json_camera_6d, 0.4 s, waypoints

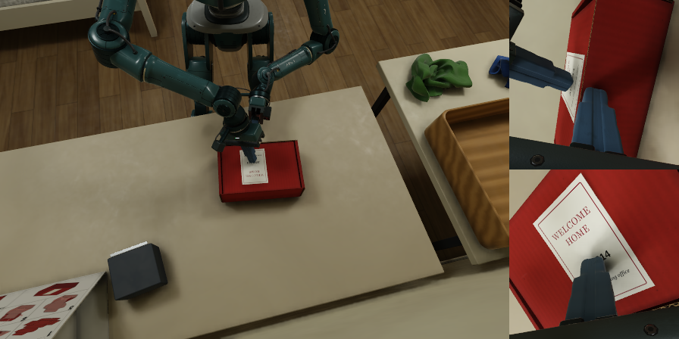R -7 -34 881, 29 64 71, -88 -11 46, 0. L -9 -93 931, -17 97 -16, 2 16 99, 0. Base. Camera 896, 1 -38 -92
{"right": {"position": [-0.007, -0.034, 0.881], "rotation": [-0.370, 0.759, -0.536, -0.883, -0.107, 0.457], "gripper": 0.000}, "left": {"position": [-0.009, -0.093, 0.931], "rotation": [-0.985, -0.164, 0.043, 0.015, 0.164, 0.986], "gripper": 0.000}, "base": [0.000, 0.000, 0.000]}

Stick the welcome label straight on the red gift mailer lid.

{"right": {"position": [-0.009, -0.056, 0.898], "rotation": [-0.368, 0.772, -0.518, -0.885, -0.120, 0.449], "gripper": 0.000}, "left": {"position": [-0.008, -0.090, 0.931], "rotation": [-0.985, -0.165, 0.043, 0.016, 0.162, 0.987], "gripper": 0.000}, "base": [0.000, 0.000, 0.000]}
